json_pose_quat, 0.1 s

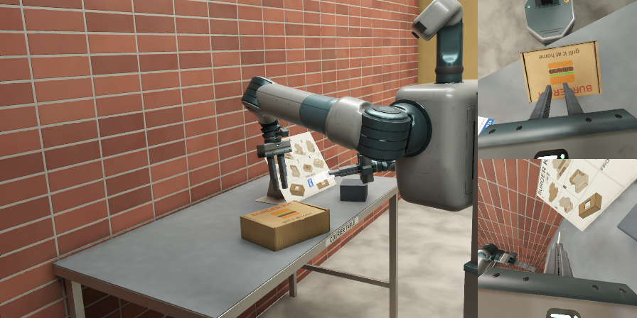R 744 -322 149, 62 77 -16, 5 -23 -97, 0. L 687 15 175, -18 0 -98, 0 100 0, 30. Base. Camera -590 1128 624, 79 -58 -20, -60 -80 -6
{"right": {"position": [0.744, -0.322, 0.149], "rotation": [0.591, -0.738, 0.183, -0.270], "gripper": 0.000}, "left": {"position": [0.687, 0.015, 0.175], "rotation": [0.088, 0.001, -0.996, 0.001], "gripper": 0.030}, "base": [0.000, 0.000, 0.000]}

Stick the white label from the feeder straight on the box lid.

{"right": {"position": [0.733, -0.258, 0.141], "rotation": [0.623, -0.686, 0.207, -0.314]}}
